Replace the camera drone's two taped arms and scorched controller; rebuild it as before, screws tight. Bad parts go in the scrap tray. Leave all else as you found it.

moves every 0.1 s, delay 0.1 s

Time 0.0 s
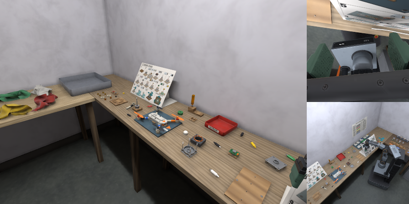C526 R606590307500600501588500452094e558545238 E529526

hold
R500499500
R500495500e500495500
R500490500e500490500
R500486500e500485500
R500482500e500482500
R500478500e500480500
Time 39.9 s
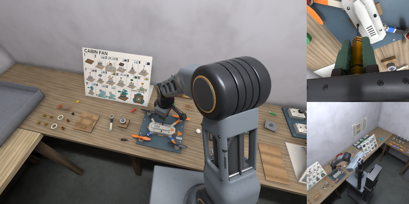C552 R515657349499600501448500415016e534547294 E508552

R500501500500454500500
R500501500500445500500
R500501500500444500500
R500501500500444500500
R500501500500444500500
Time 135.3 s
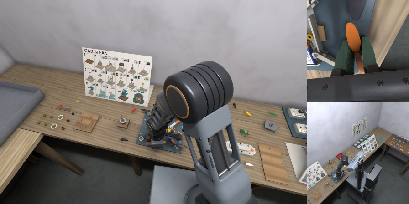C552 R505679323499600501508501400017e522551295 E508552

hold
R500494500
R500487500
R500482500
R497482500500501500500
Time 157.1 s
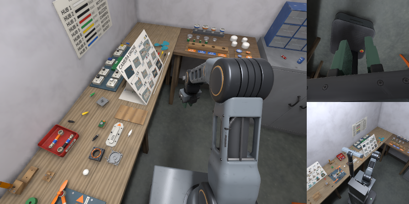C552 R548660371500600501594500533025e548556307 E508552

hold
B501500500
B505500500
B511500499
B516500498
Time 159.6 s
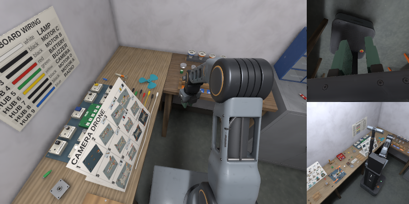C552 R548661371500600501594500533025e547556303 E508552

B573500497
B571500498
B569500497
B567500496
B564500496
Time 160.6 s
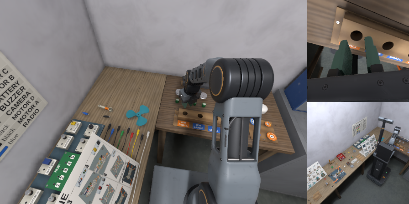C552 R548661371500600501594500533025e547556304 E508552

B540500497
B535500498
B530500498
B525500499
B519500499
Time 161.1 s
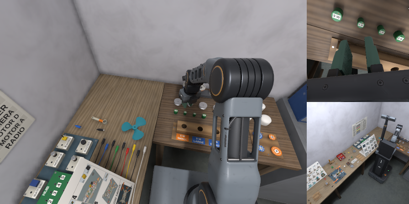C552 R548661371500600501594500533025e547556306 E508552

B514500499
B508500500
hold
hold
hold
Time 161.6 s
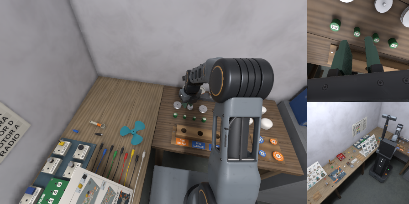C552 R548660371500600501594500533025e548556307 E508552

hold
R482501497500495500500
R462501494500490500500
R447502492500489500500
R442502491500489500500
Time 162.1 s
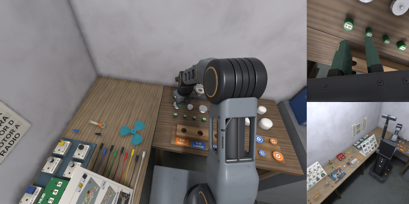C552 R537661370500600501591500542025e544555307 E508552

R440502490500488500500
R439503490500488500500
R439503491500488501500
R439503491500489501500
R439503490500489500500
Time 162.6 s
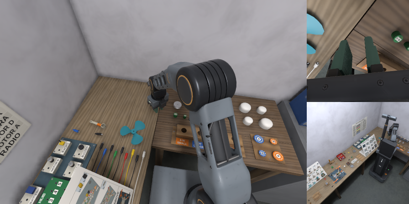C552 R504662365500600501580500561025e529557305 E508552

R439502490500488500500
R439503490500488501500
R439503491500489501500
R439503491499489501500
R439503491500488500500
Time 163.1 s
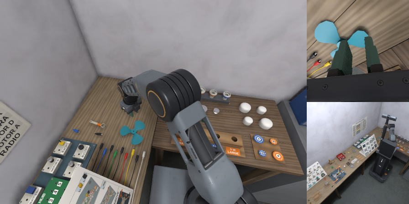C552 R471664359500600501565500576025e513563304 E508552

R440503491500488500500
R440504490500489501500
R442506491500489501500
R446509492500488501500
R458513494500488501500
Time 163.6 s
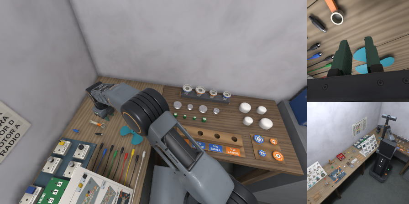C552 R439666354500600500547500588025e497578302 E508552

R471515495500490500500
R485510498500494500500
hold
hold
R501499500500500501500
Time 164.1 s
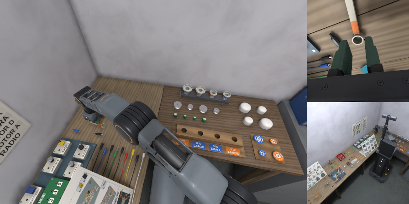C552 R428671353500600500536500593025e489591302 E508552

hold
hold
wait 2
R501500501
hold
R500500501
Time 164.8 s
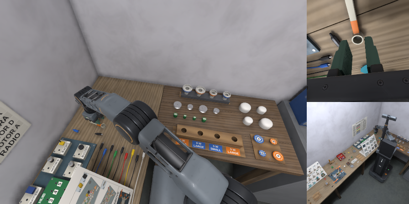C552 R429670353499600500536500593025e490591302 E508552

hold
hold
hold
R490517502
R481532503
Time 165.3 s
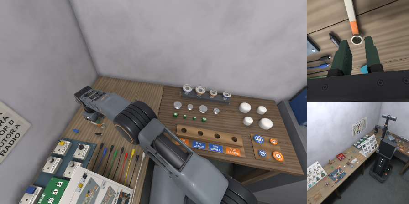C552 R428671353499600500536500593025e489591302 E508552

R485532502
R494519500
R500512500
R500511500
hold
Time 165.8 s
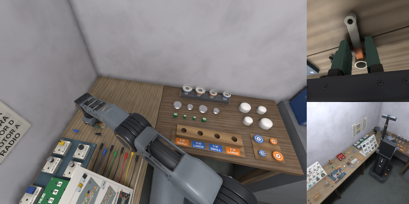C552 R423683354499600500536500593025e486608303 E508552

R500502500
hold
hold
R500499500500500500475
hold
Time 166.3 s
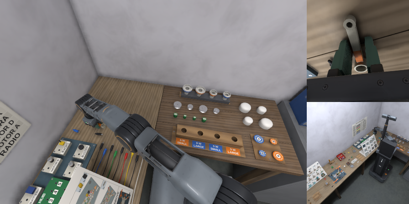C552 R423685354499600500536500593025e486610303 E508552

hold
hold
hold
hold
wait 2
R500493500
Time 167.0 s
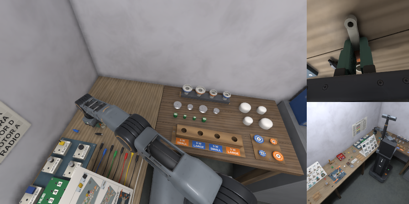C552 R423684354499600500536500593011e486610303 E508552

R500486500
R500482500
R502481500
R509473498500504499500
R519465496500508499500
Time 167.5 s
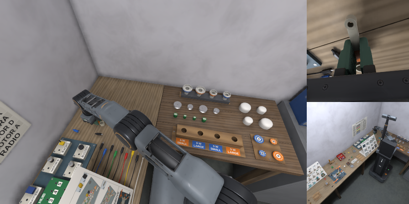C552 R424676354499600500536500593011e487604303 E508552

R534465493500510500500
R547472491500510500500
R556479489500510500500
R560484488499510499500
R562487488499510499500
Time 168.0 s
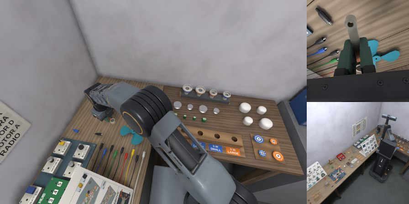C552 R446661349499600501553500585011e498572299 E508552

R562489488499511499500
R563489488500511499500
R563489488500511499500
R563490488500510500500
R563490488499510500500
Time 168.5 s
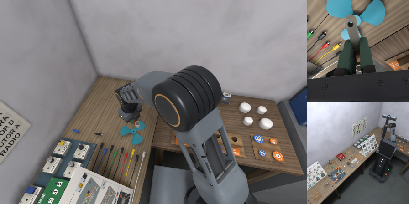C552 R479655343499600501568500573011e517552292 E508552

R562490488499511499500
R562490488500511499500
R563490488500510499500
R563489488500510499500
R558490490499511499500
